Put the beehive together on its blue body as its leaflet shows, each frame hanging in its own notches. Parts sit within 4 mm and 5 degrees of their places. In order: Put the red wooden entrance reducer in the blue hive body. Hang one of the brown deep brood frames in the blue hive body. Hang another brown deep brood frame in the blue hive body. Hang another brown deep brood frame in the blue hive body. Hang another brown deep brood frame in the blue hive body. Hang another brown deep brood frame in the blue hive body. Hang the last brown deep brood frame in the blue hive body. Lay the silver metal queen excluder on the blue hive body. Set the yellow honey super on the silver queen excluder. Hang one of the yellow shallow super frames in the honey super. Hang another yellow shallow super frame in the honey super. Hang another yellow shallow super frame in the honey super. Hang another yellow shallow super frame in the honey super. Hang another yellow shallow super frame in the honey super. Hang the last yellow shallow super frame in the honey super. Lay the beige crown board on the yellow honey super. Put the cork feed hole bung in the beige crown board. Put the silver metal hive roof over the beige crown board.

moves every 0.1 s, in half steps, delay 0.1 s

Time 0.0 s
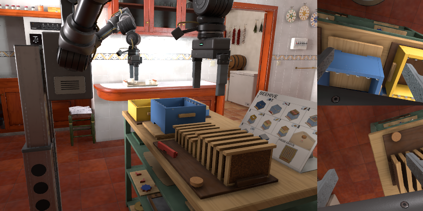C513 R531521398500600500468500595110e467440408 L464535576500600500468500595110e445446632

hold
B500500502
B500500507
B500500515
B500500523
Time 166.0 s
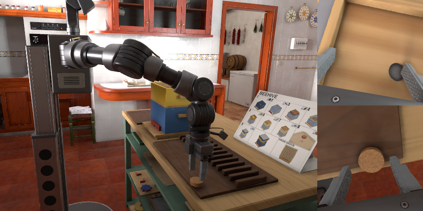C513 R534601431500600500534500406062e478503436 L549592685556579526534507406106e456508678

L499404498
L500388500
L500376500
L498378501
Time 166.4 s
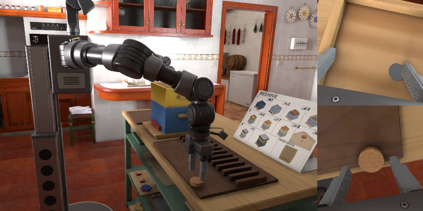C513 R533601431500600500534500406062e478503436 L549571685556579526534507406106e454493681

L499376498
L499376498
L499376498
L497380493
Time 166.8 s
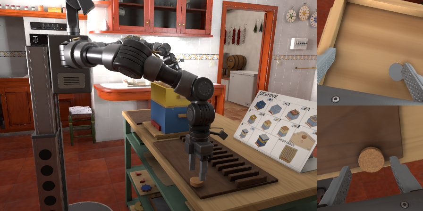C513 R533601431500600500534500406062e478503436 L549547685556579526534507406106e452479681

L491390469e489428481
L484408439e493436475
L476442410
L470472393
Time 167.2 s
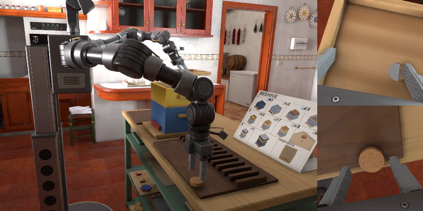C513 R533601431500600500534500406062e478503436 L546530675556578526534507406106e450468677

L469494385
L470498382
L467502381
L467502381e521478445
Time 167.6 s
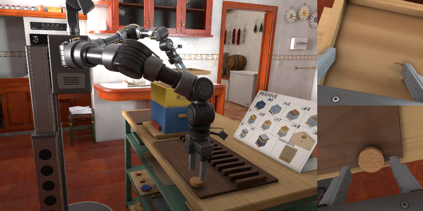C513 R534601431500600500534500406062e478503436 L540529652556578527534507406106e453464669

L467500381e518464431
L467500381e515460421
L466500384e512460414
L465502382e510464410
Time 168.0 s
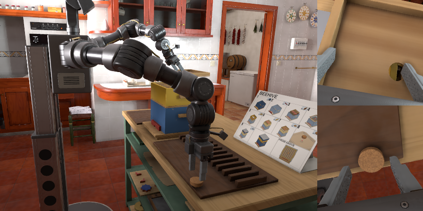C513 R533601431500600500534500406062e478503436 L535530632556578527534507406106e456459659

L467500386e505462404
L468500387e504472404
L470500397e500478410
L474500411e495478419
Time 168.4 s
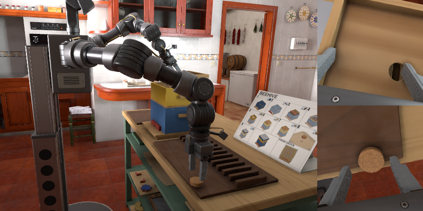C513 R533601431500600500534500406062e478503436 L528530608556578527534507406106e458452635

L481498436e492482438
L486498458
L494498481
L498498495
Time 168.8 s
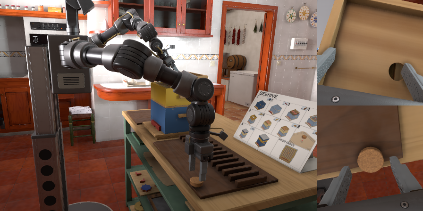C513 R533601431500600500534500406062e478503436 L525531598556578527534508406106e457450626

hold
L498498501
hold
R500506500 L497504499
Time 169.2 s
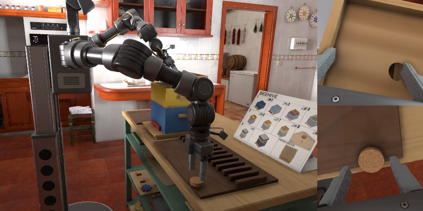C513 R534601431500600500534500406062e478503436 L525531598556578527534507406106e457450626

R499520498 L497518499
R499530498 L498532501497500499500
R499534498 L498534501
R500528500 L498530501
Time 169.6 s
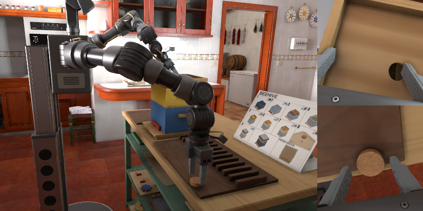C513 R533605431500600500534500406062e479505436 L525535598556578526534507406106e458452626

R500514500502500499500 L498522501
R498504501 L497518499
hold
hold
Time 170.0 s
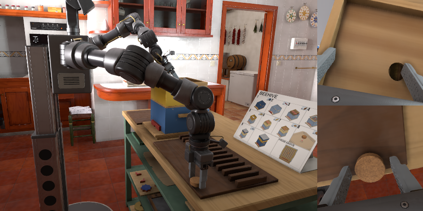C513 R534608431500600501534500406062e480507437 L525540598556579526534507406106e460455626

hold
R500498500500500500460 L498498501499500498490
R500498500500500500460 L498498501499500498490
R498498501500500500460 L498498501499500498490
R498498501500500500460 L500498500498500501496
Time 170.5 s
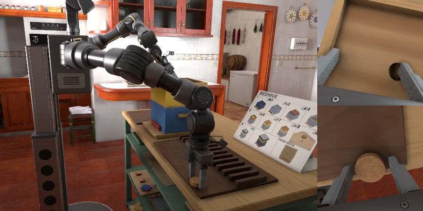C513 R534608430500600501534500406051e480507437 L525540598557578526534507406096e460455626

R500500500500500500490 L500500500
R500500500500500500490
R500500500500500500490
hold
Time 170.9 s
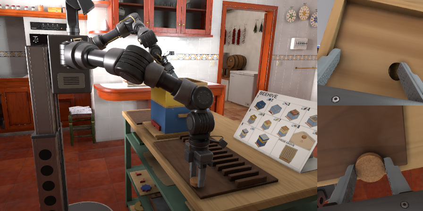C513 R534608430500600501534501406044e480507437 L525540598556579525534506406092e460455626

hold
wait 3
R498480501 L500478500
R499456503 L501458506500500500488
R500422509 L504442529
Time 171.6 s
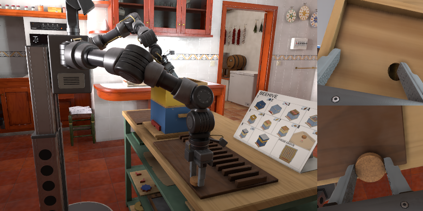C513 R534606430500600500534500406044e479507437 L525537598556579525534506406092e460455626

R497400519 L506444558499500503500
R497390538 L512462591497500503500e477474576
R496398561 L515484614496500506500
R497412582 L518498625496498506500
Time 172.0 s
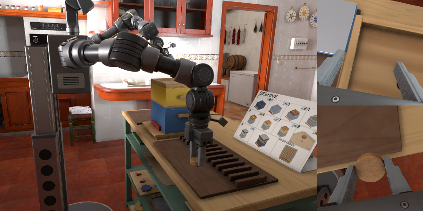C513 R533587435501600501534500406044e476497433 L527528610555580525534506406080e456449635

R498426595 L519502623496498506500
R498436604e517460523 L520512618495500504500
R496442605e520452530 L515524614496500506500
R494444605e523450536 L513544608494500507500
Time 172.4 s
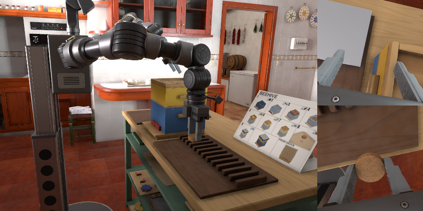C513 R533572456500600500534500406044e477487436 L531530636551583522534504406080e452452658

R495444607e523446542 L511564598494500507500
R495446607e526448548 L507584584494500507500e505572570
R495444607e524440555 L506598572494500507500
R494446605e526450559 L503604562494500507500
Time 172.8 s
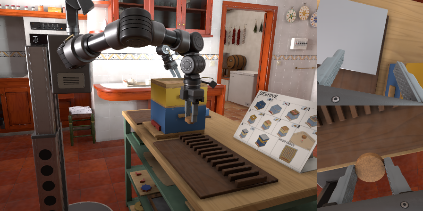C513 R532562474500600500534500406044e481479442 L532543652547586519534503406080e452460668

R494444605e524450564 L502606558496500506500e507578541
R496444605e522446569 L499606557494500507500e505586541
R496442605500500500500e520446574 L500606559494500507500e505586535
R495444607e518452575 L503604560494500507500
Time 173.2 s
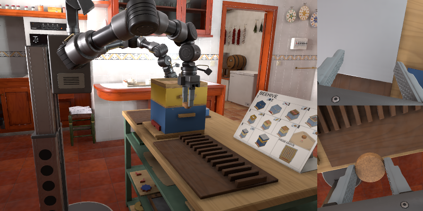C513 R531550497500600500534500406044e486465458 L533567665542589516534501406080e453480679

R495446607e513452579 L505606555496500506500e505582517
R494444605e509448586 L511598543497500503500e507584510
R495444603e505452585 L514584531497500503500
R494444605 L515562520
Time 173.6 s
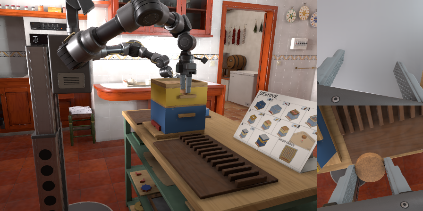C513 R530540516500600500534500406044e488458470 L534584674539591514534500406080e454492681

R495448607e500460594 L513540510
R495456607e496462600 L508520503
R495462612e495472603
R495474616e498488604
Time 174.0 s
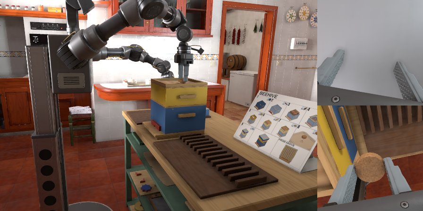C513 R529530540500600500534500406044e488449493 L536592676538592513534499406080e456500679

R495484618
R495498618
R495504618
R495510618
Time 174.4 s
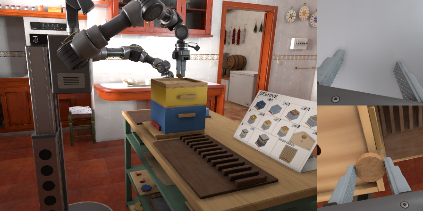C513 R528528563500600500534500406044e487450515 L536592676538591513534499406080e456500679

R496510615
R495516603
R496520585
R499528551
